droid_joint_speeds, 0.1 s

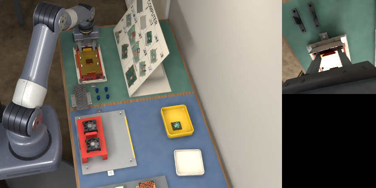R joints -59 54 67 0 59 -31, 343 469 854, -1 0 -100, 100 0 -1, 52. Torso joints 484. Base. Camera 236 -845 2269, 17 57 -80, 98 -21 6

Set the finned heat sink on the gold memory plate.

[0.00, -0.21, 0.10, -0.04, 0.09, 0.02, 0.44, 0.000, 0.000, 0.000, 0.00]
